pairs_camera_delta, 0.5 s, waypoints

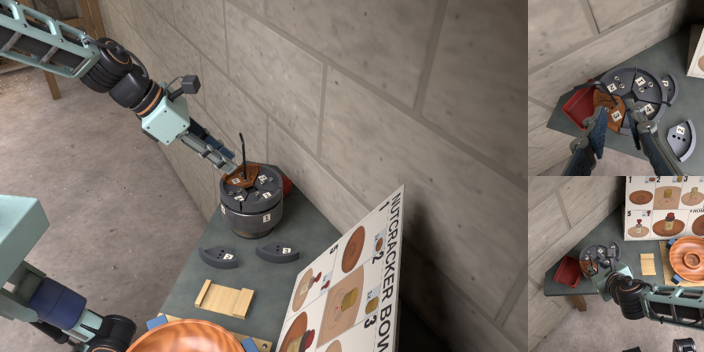R -77 -34 859, 64 51 57, 21 61 -77, 28. Base. Camera 674, -1 -78 -62

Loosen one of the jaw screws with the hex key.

position x=+1 y=-28 z=-23 rotation rx=+2.8 ry=+13.7 rz=+25.5 | base forward=+0 left=+0 turn_left=+0.0
